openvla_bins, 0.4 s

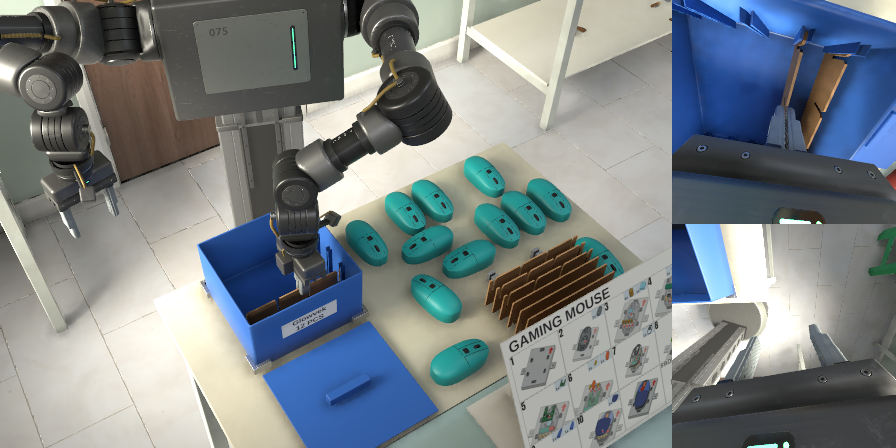R -433 -8 1350, 2 68 73, -74 50 -45, 68. L -65 122 1482, 2 67 74, 51 63 -58, 2. Base. Camera 2078, -2 -68 -73

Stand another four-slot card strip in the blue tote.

128 128 128 128 128 128 157 128 129 131 127 129 127 12 128 128 128
